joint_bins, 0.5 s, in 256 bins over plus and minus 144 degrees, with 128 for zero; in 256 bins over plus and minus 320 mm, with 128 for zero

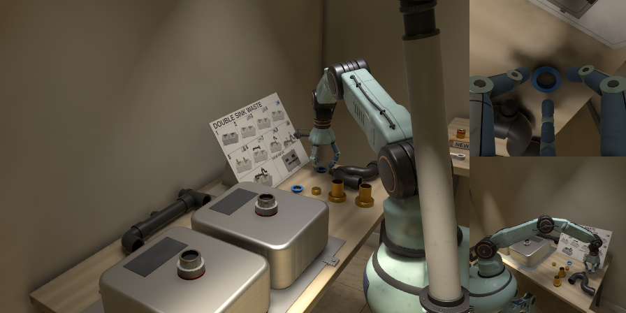R joints 61 62 54 11 59 41, 290 -591 25, 0 0 -100, -29 -96 0, 51, tips 0 -34 146, 29 17 146, -29 17 146. Torso joints 170. Base. Camera -51 947 725, 38 -84 -39, -92 -39 -5

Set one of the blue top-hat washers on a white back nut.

128 129 128 128 127 128 89 128 129 128 127 128 128 129 127 128 128 128 128 128
